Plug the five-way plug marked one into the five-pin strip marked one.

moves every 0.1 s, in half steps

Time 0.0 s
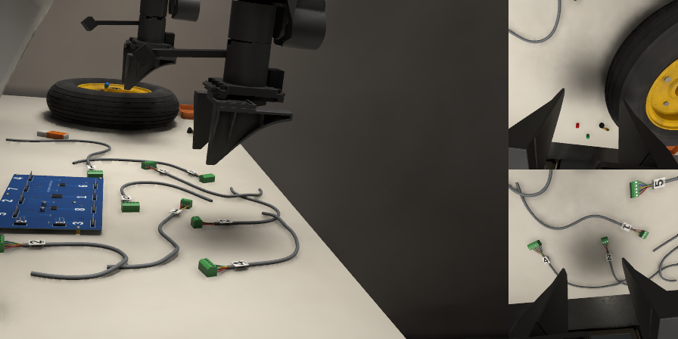C515 R488552453498600500464499593075 L435551591499600499464500593075

R500500500500500500495
R489500508499500502500
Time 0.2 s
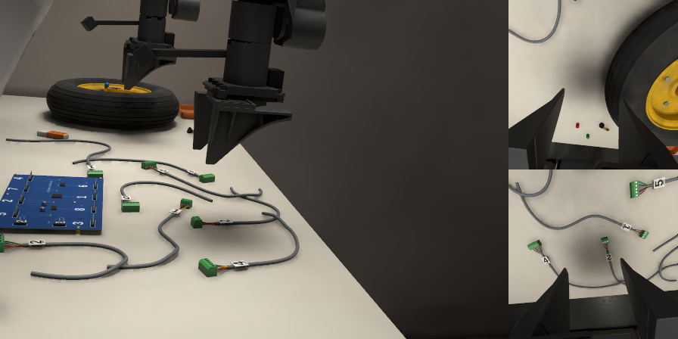C515 R488552453498600500464499593070 L435551591499600499464500593075

R472500524500500504494
R452504545501500507500
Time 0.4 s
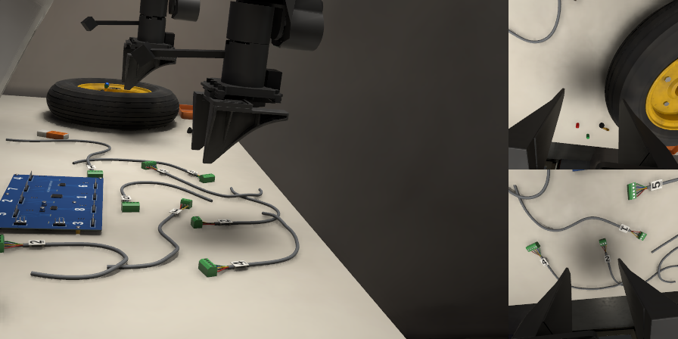C515 R486552455497600500465499593065 L435551591499600499464500593075

R431508567499500511495
R420514582497500514500
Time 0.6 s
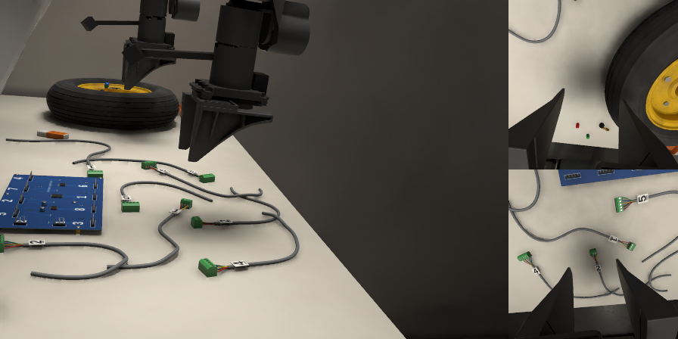C515 R480554461493600499464498593060 L435551591499600499464500593075

R416520587494500515495
R416520591494500515500
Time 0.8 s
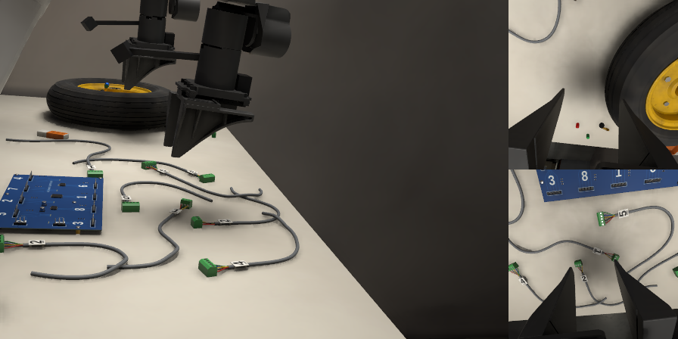C515 R473555469490599498464498593055 L435551591499600499464500593075

R417520594494500515495
R414522595496498516500
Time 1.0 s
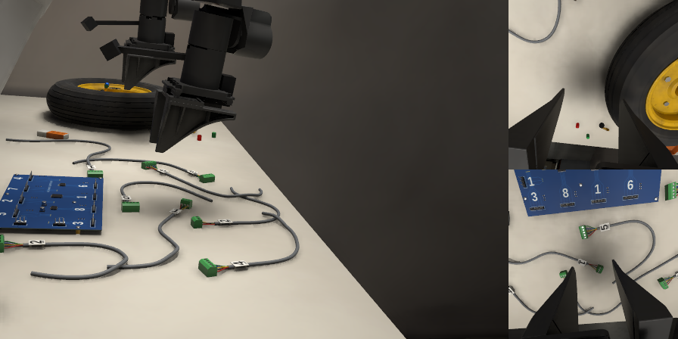C515 R467556477487599498464497593050 L435551591499600499464500593075

R411526596495498518495
R413528597496498516500
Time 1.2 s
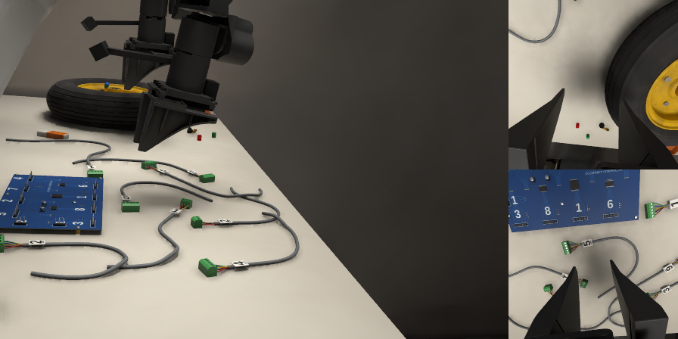C515 R459558485482598496463497593045 L435551591499600499464500593075

R419534598497500514495
R423540595498500512500
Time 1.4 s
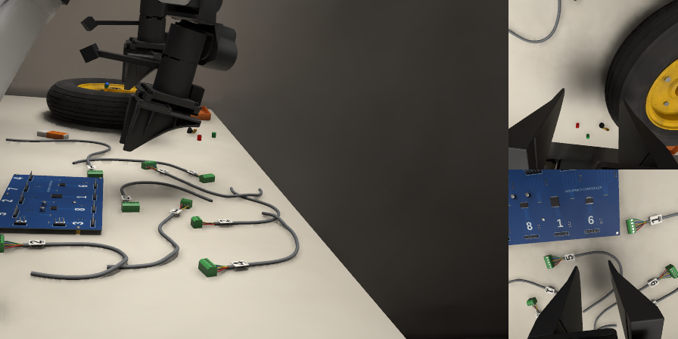C515 R454560491479598496463496593040 L435551591499600499464500593075

R427548588498500512495
R438550571496500512500
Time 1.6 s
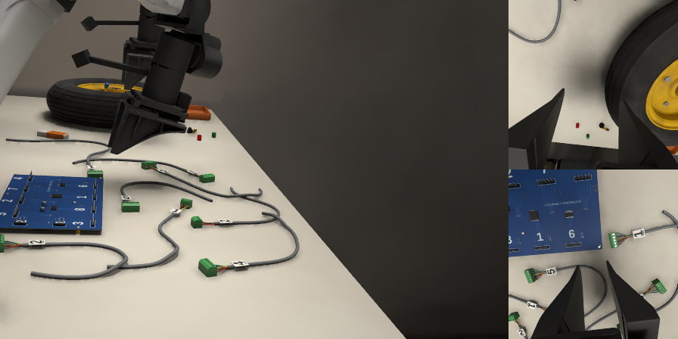C515 R447565500475597495463495593035 L435551591499600499464500593075

R454546553497500510495
R470536536
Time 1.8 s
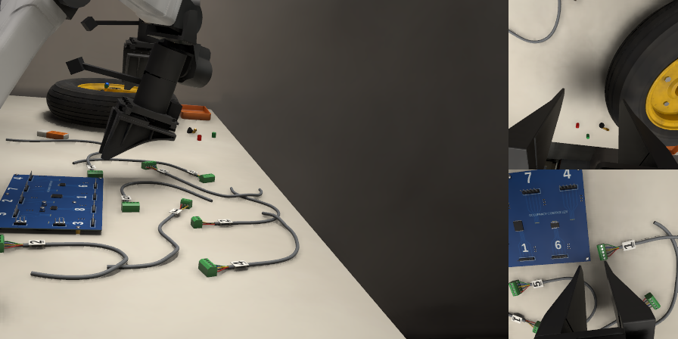C515 R443568503472596493463496593030 L435551591499600499464500593075

R482524525
hold
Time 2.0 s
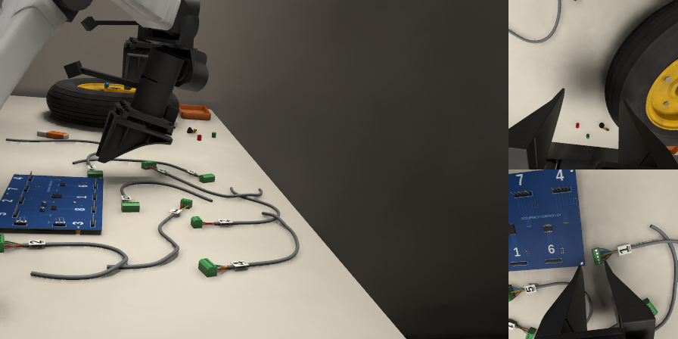C515 R442570505472596494463495593030 L435551591499600499464500593075

hold
hold
R491518504500496504497
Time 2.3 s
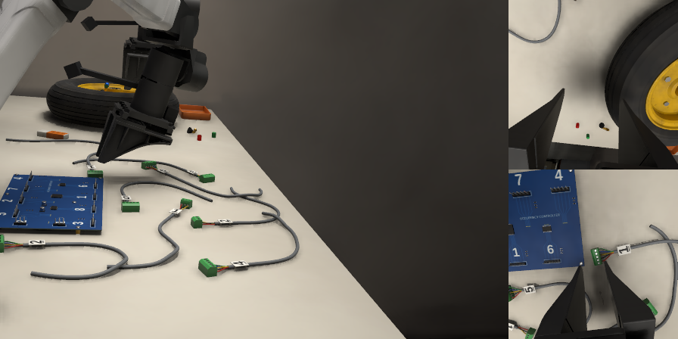C515 R441570505472596494463495593030 L435551591499600499464500593075

R484530501499492506495
R480540499499488506500
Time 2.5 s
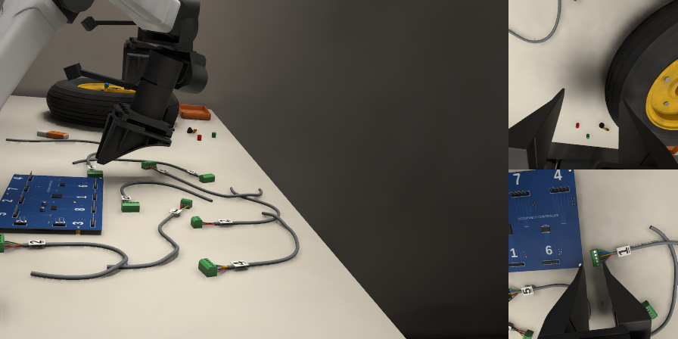C515 R441571505471595493462495592025 L435551591499600499464500593075

R479544498500488504500
R483538498500494504500
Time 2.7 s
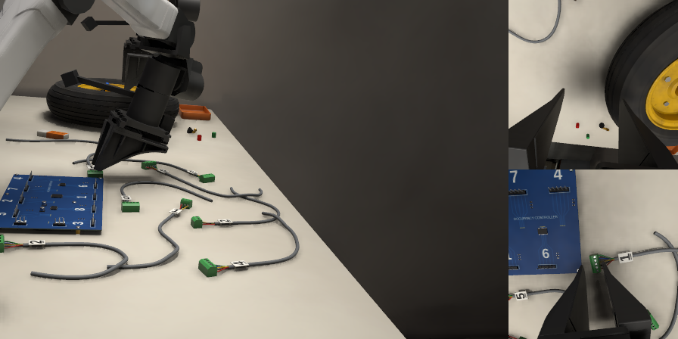C515 R439574505470595492459494591025 L435551591499600499464500593075

R488530501
R491520500
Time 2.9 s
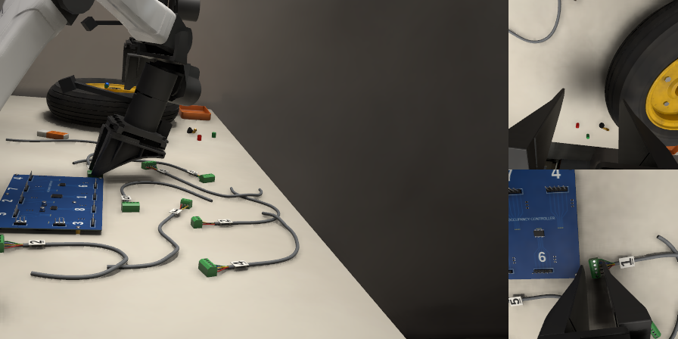C515 R439576505470595493458494591025 L435551591499600499464500593075

R494516499498500504497
hold
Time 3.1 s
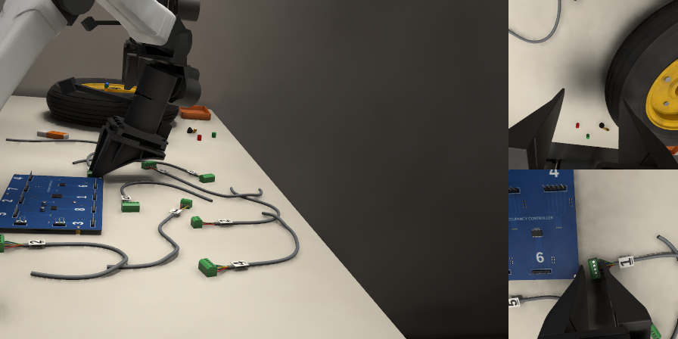C515 R439576505470595493458494591025 L435551591499600499464500593075

R493512496496498503478
hold
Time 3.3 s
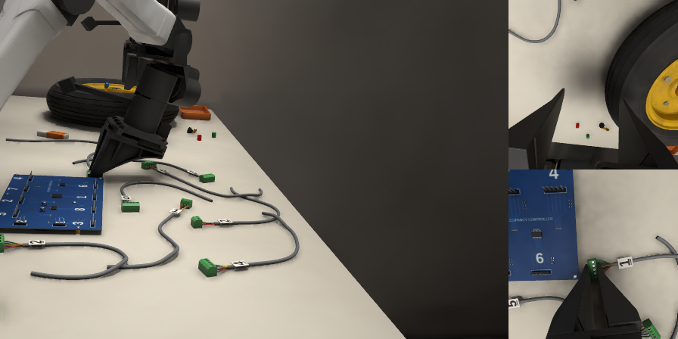C515 R438576506469595493458493591012 L435551591499600499464500593075

hold
R495514497497500501500
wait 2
R500486500500504500500
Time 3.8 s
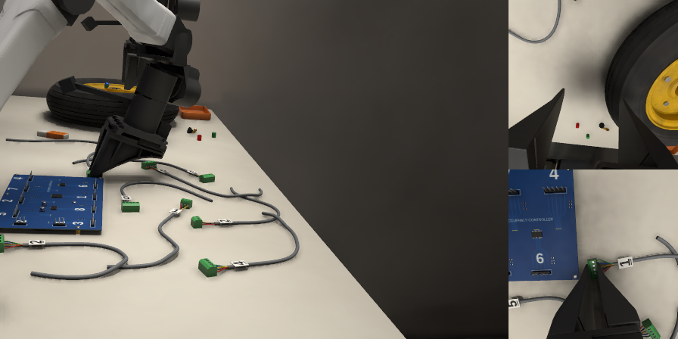C515 R438576506469595493459493591012 L435551591499600499464500593075

R504462500503512499500
R503448495502532501500
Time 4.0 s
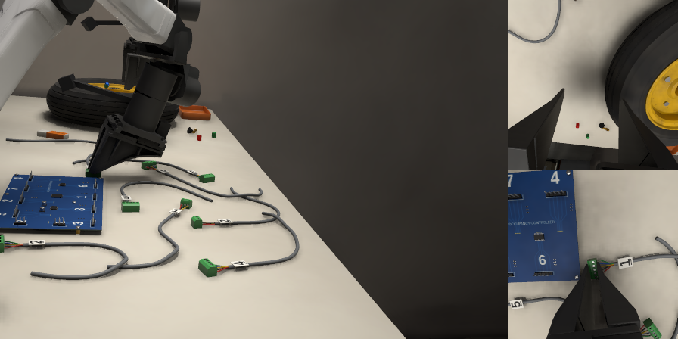C515 R438574505469595493462494592012 L435551591499600499464500593075

R505444487503556499500
R506450471502574501500
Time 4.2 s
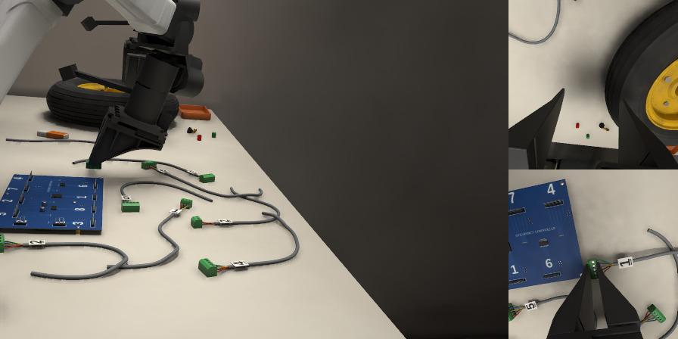C515 R439570504468595499478494597012 L435551591499600499464500593075

R509462462502582501500
R510474455502584501500
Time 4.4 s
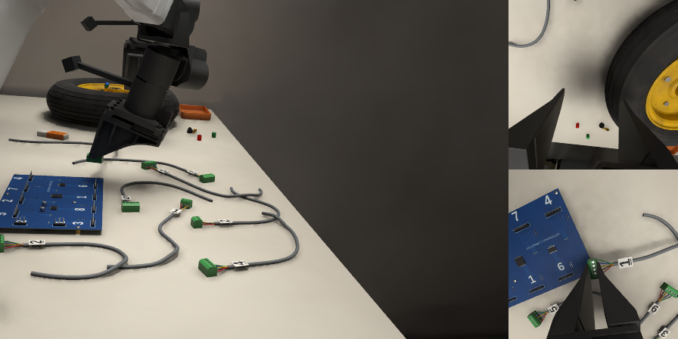C515 R440568501469595505496494600012 L435551591499600499464500593075

R511484454501584503500
R510492451501582503500
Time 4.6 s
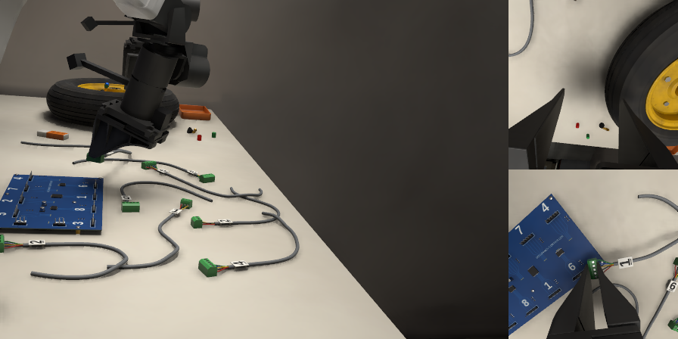C515 R441566496471595514527494596012 L435551591499600499464500593075

R510496451501582503500
R514498448500584500500
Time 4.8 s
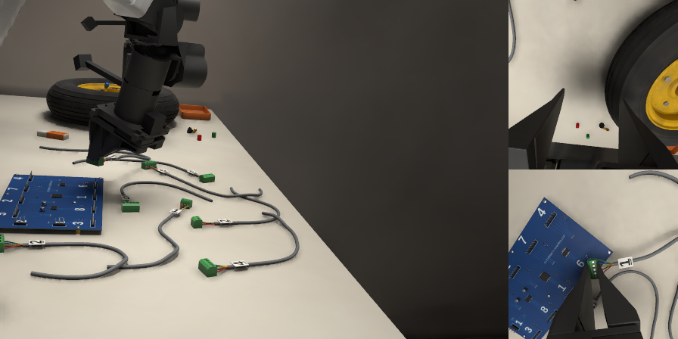C515 R442566492475595520549495587012 L435551591499600499464500593075

R515500449498584499500
R518500448498582499500
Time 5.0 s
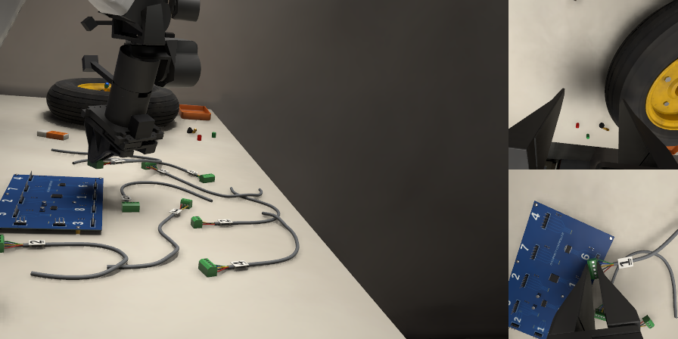C515 R443566489479595524564495576012 L435551591499600499464500593075

R516502448500582500500
R515504449500580500500
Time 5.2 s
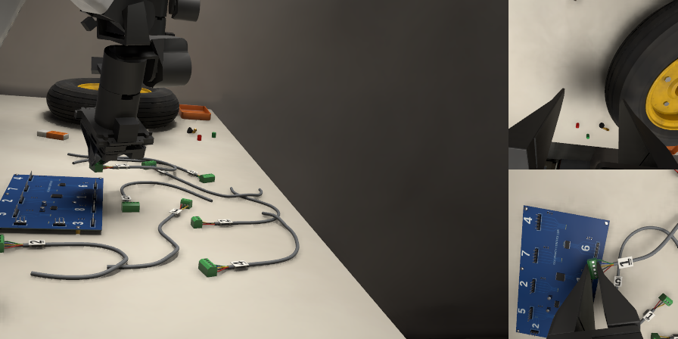C515 R445566484487595528584496554012 L435551591499600499464500593075

R515506454500572500500
R512506459501552498500
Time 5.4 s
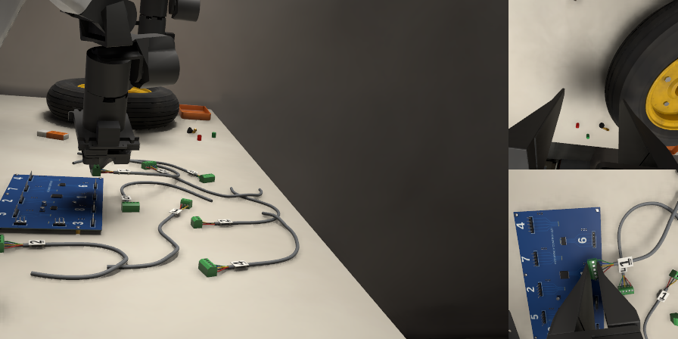C515 R445567481491595530592496540012 L435551591499600499464500593075

R510506464503532499500
R505504473
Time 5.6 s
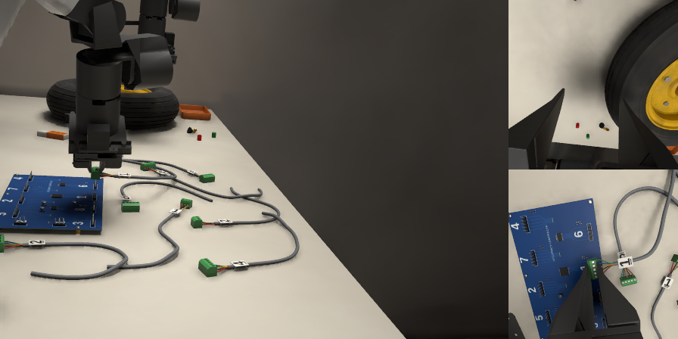C515 R446567477495595531596496529012 L435551591499600499464500593075

R505504482
hold
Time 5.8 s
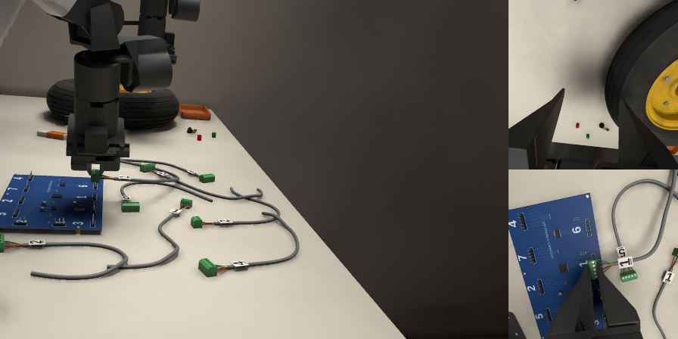C515 R447568476495595531596496527012 L435551591499600499464500593075

hold
hold
R500506500500500496500
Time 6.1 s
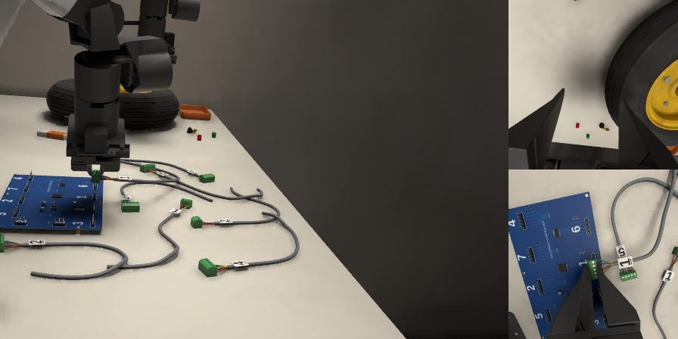C515 R447568476495595531596496527012 L435551591499600499464500593075

R499512502498502495500
R500520500496502495500
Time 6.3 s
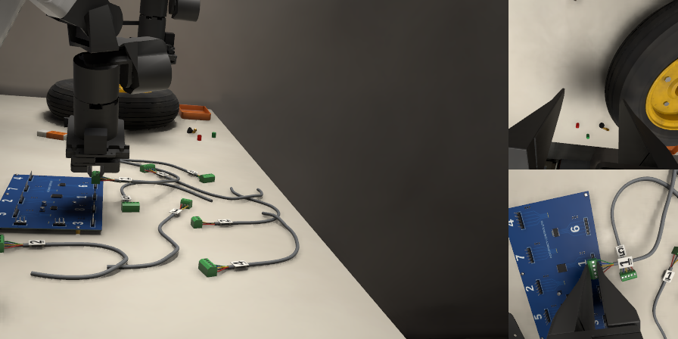C515 R447569476496595531596495527012 L435551591499600499464500593075

R499524502495502497500
R499522502
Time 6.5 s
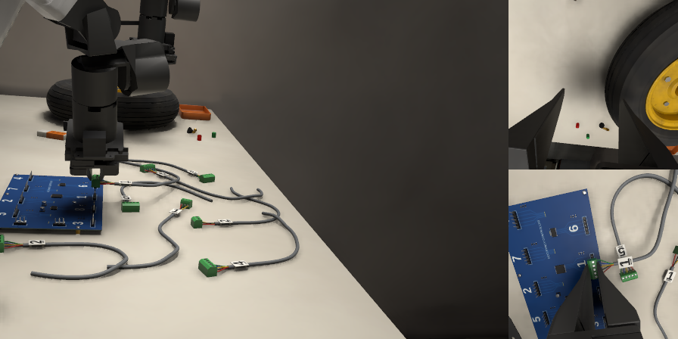C515 R447570476498595530596494526012 L435551591499600499464500593075

R497522501496502498500
R498518499
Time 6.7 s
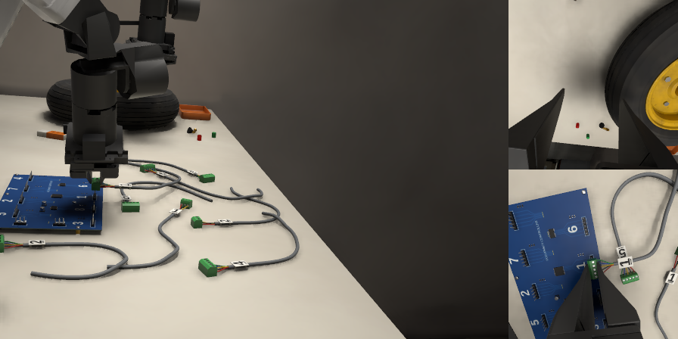C515 R447571476498595530596494526012 L435551591499600499464500593075

R499516497
R499514497497500501500
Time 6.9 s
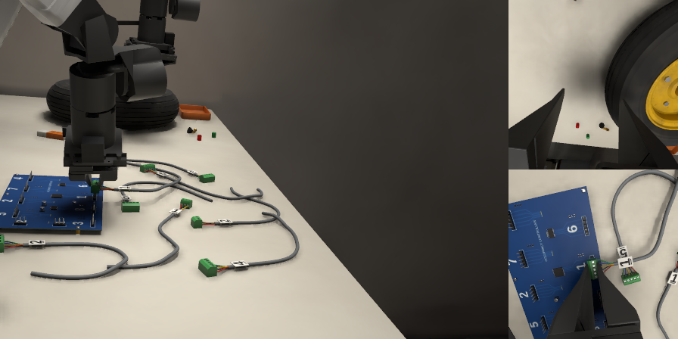C515 R446572476499596529596494526012 L435551591499600499464500593075

R498516495496500500500
R495522488492500503500
R493528483489502503500
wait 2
R499510493496500500500
R504494500503500495500
R507490504504500493500
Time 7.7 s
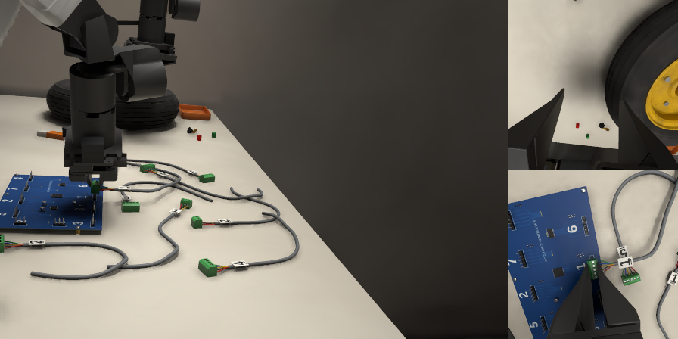C515 R447572476499596530596493526012 L435551591499600499464500593075

R506492505
R504500502499500497500
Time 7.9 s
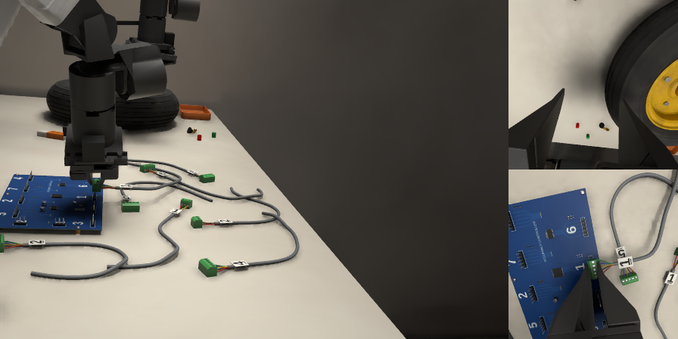C515 R447571476500595530596492526012 L435551591499600499464500593075

R501508498497500501500
R501512498
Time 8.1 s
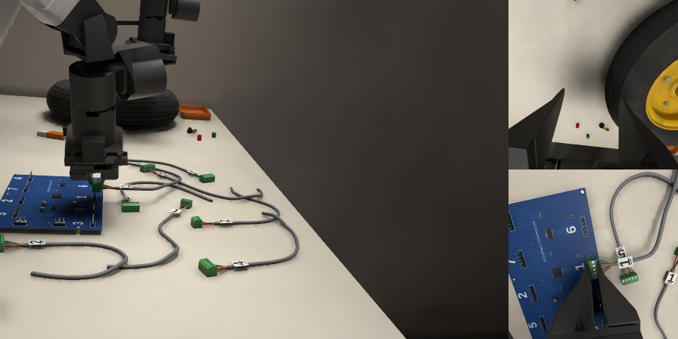C515 R447572476500595530596492526012 L435551591499600499464500593075

R499516497495500504500
R492522489491500504500
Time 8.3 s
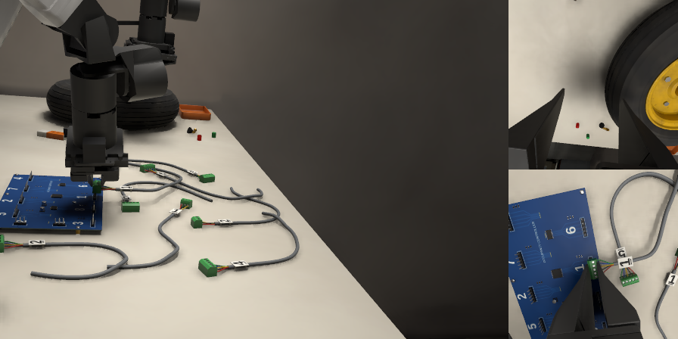C515 R447572477499595530596493526012 L435551591499600499464500593075

R487528482488500505500
R488528480486502504500
hold
R488526480
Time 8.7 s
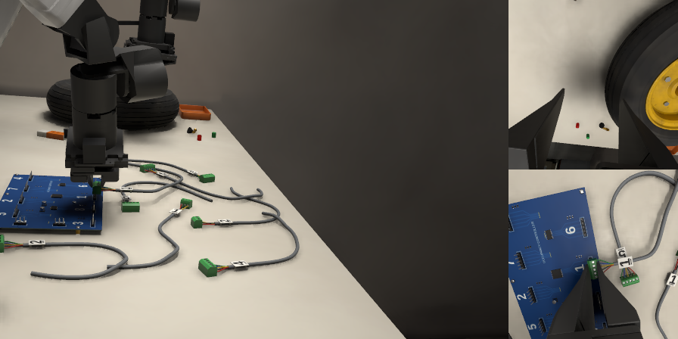C515 R447573476499596529596493526012 L435551591499600499464500593075

R488526480488500505500
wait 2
R477542463479502509500
R469556447472502515500
R459570431464502517500
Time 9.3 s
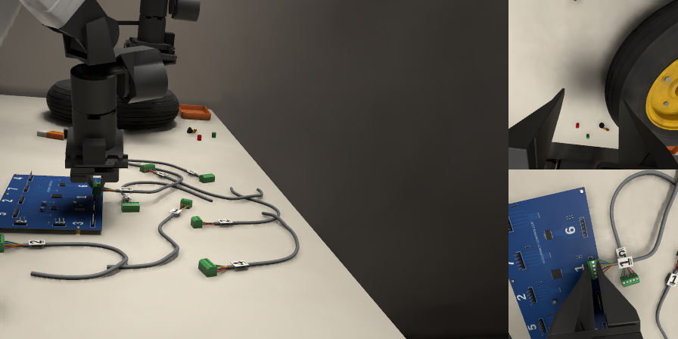C515 R447573476499596528597494525012 L435551591499600499464500593075

R449582417456500520500
R440590403450500521500
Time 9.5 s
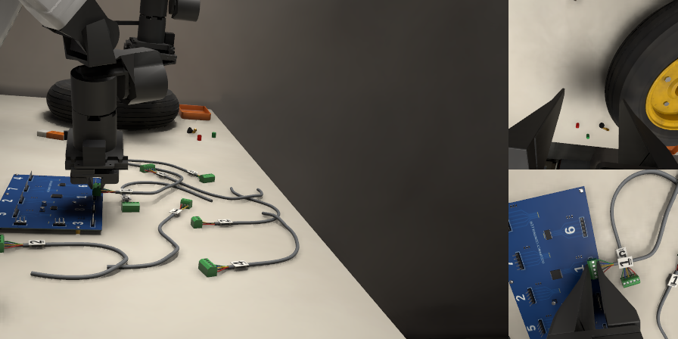C515 R447574476498596528597494525012 L435551591499600499464500593075

R433596390444500525500
R431594382440500525500
R431594378438500524500
R433592379
R436588385441500521500
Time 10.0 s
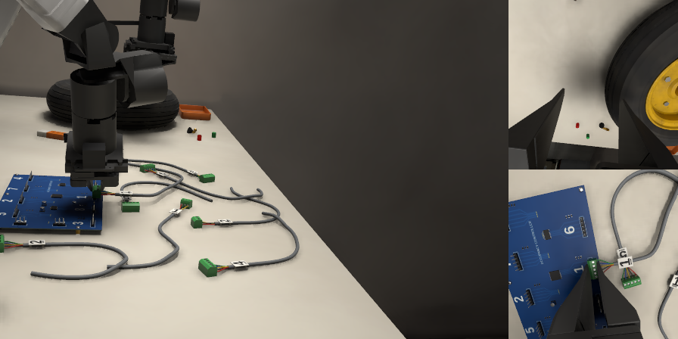C515 R446576475497596527597495525012 L435551591499600499464500593075

R454570408453500516500
R472548433465502511500
R486526459479502505500
R492514477489502503500
R501494498500500500500
R508480515508500497500
R510476516511500497500
R510476516
hold
R510478516
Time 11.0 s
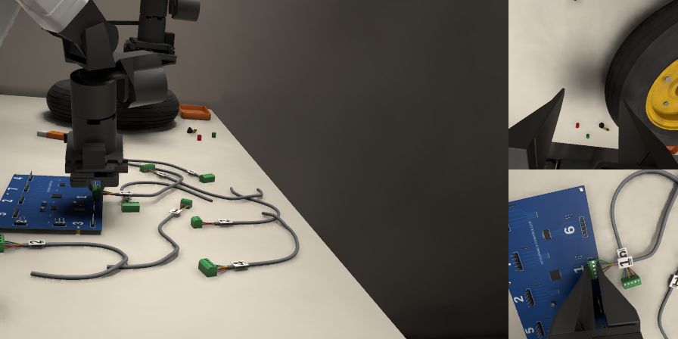C515 R447574477499595530596493525012 L435551591499600499464500593075

R510478516509500496534
hold
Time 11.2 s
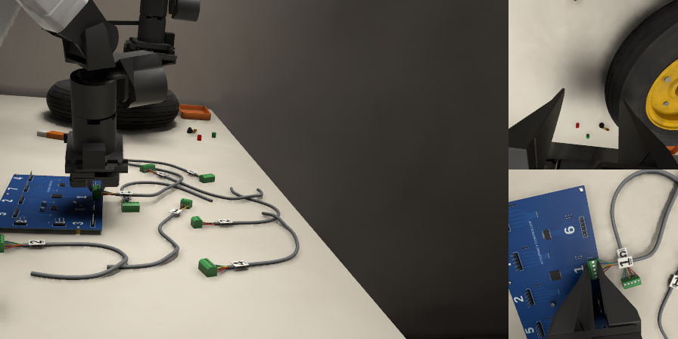C515 R447574477499595530596493525023 L435551591499600499464500593075

hold
hold
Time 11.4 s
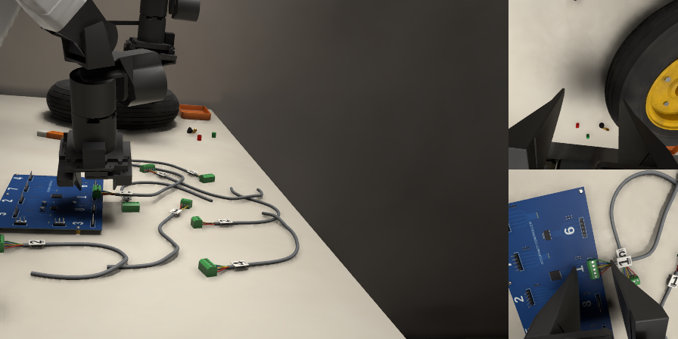C515 R447573477500595531596492525046 L435551591499600499464500593075

R510478515508500497505
R511466513
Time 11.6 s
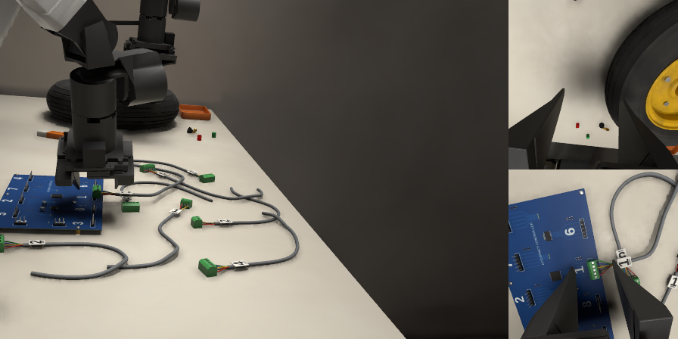C515 R447573477500595531596492525051 L435551591499600499464500593075

R510450507504500497508
R512426495500500500500
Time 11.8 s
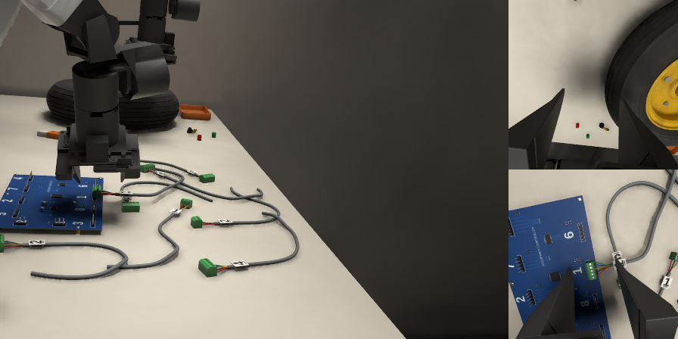C515 R448570478500594533596491525059 L435551591499600499464500593075

R520406483499500502508
R533398472497500501500
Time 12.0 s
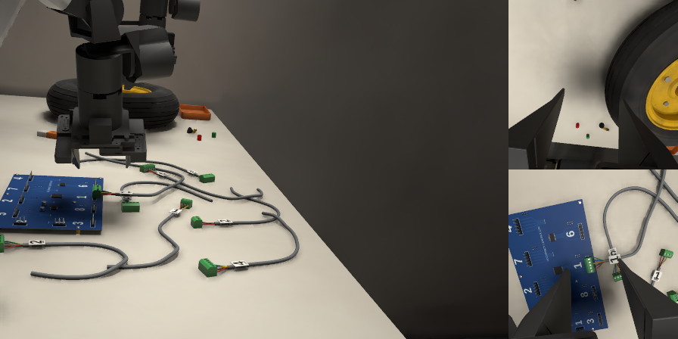C515 R449565477500595532596492525066 L435551591499600499464500593075

R537406468497500501509
R533428472
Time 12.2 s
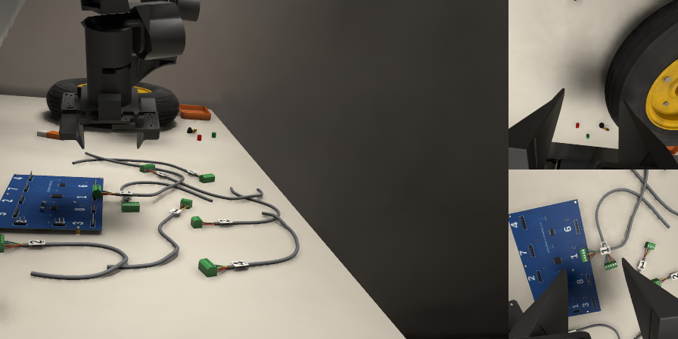C515 R453555474500595531596492525075 L435551591499600499464500593075

R522454480499500502500
hold
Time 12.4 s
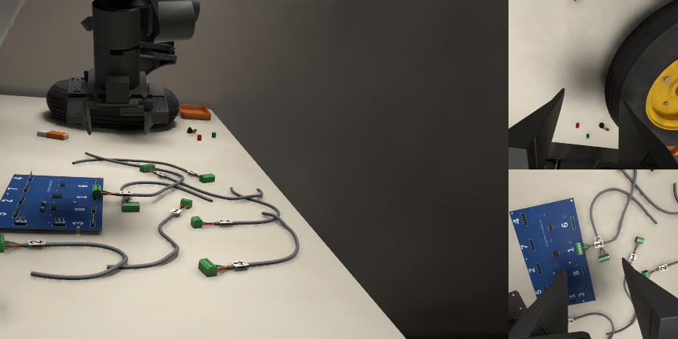C515 R455551472500595531596492525075 L435551591499600499464500593075

R505488496
hold
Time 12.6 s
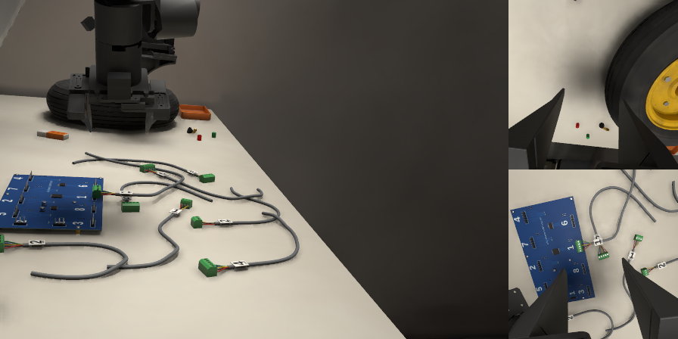C515 R455550471500595530596492525075 L435551591499600499464500593075

R504494502
hold
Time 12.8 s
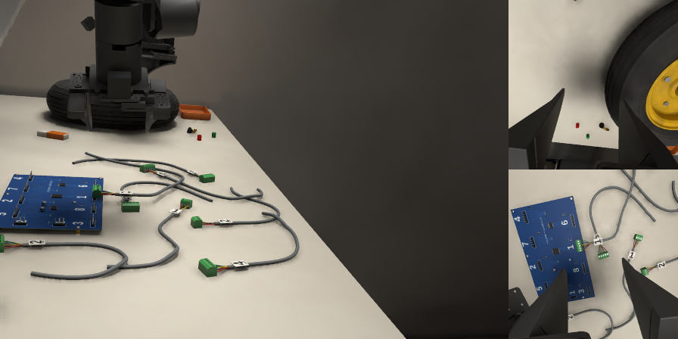C515 R455550471500595530596493525075 L435551591499600499464500593075

hold
hold
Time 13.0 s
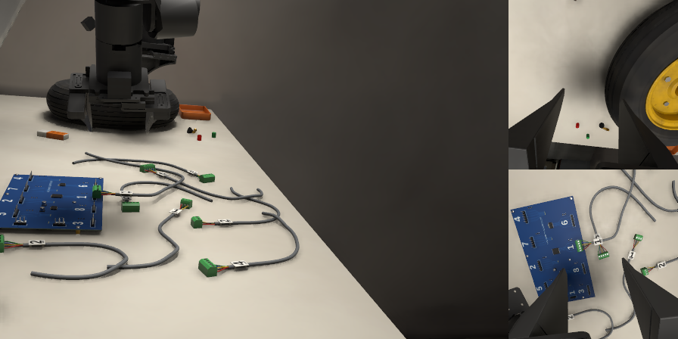C515 R455550471500595530596493525075 L435551591499600499464500593075

hold
hold
